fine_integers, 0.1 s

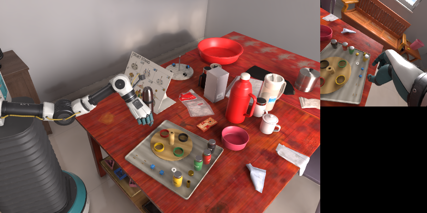R 686 -336 321, 17 7 -98, 38 -92 0, 19, tips 15 23 124, 15 71 125, 6 44 74, -10 40 66, -22 39 60. Base. Camera 455 -1163 1124, 26 72 -64, 94 -34 0
68610,-33631,32112,-30329,-6066,-2828,1901,1476,2311,12417,1546,7071,12523,649,4354,7418,-951,3982,6617,-2162,3886,5968,0,0,0

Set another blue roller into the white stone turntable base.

68564,-33873,32064,-30318,-6054,-2834,1938,1495,2330,12421,1535,7054,12518,568,4366,7393,-951,3986,6629,-2150,3879,5965,0,0,0
